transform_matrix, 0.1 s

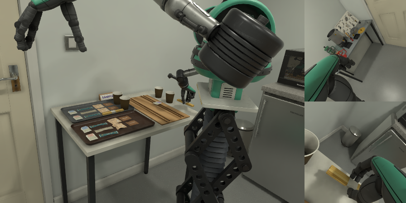R 78 -559 54, 0 0 -100, -66 -75 0, 18, tips 15 29 124, 24 62 125, 7 61 125, -10 41 61, -21 40 55. L 441 395 501, 1 0 -100, -96 -26 -1, 96, tips 15 12 123, 21 -106 124, 4 -106 125, -13 -107 122, -28 -104 102. Base. Camera 170 878 576, 9 -93 -35, -99 -12 7
right matrix: 0.753 -0.659 -0.003 0.078 -0.659 -0.753 0.000 -0.559 -0.002 0.002 -1.000 0.054; gripper: 0.018; thumb: 0.015 0.029 0.124; index: 0.024 0.062 0.125; middle: 0.007 0.061 0.125; ring: -0.010 0.041 0.061; little: -0.021 0.040 0.055
left matrix: 0.263 -0.965 0.005 0.441 -0.965 -0.263 0.005 0.395 -0.003 -0.006 -1.000 0.501; gripper: 0.096; thumb: 0.015 0.012 0.123; index: 0.021 -0.106 0.124; middle: 0.004 -0.106 0.125; ring: -0.013 -0.107 0.122; little: -0.028 -0.104 0.102
base: 0.000 0.000 0.000

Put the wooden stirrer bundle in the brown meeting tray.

right matrix: 0.755 -0.655 -0.003 0.081 -0.655 -0.755 0.000 -0.556 -0.003 0.002 -1.000 0.055; gripper: 0.003; thumb: 0.016 0.034 0.123; index: 0.023 0.060 0.125; middle: 0.006 0.059 0.124
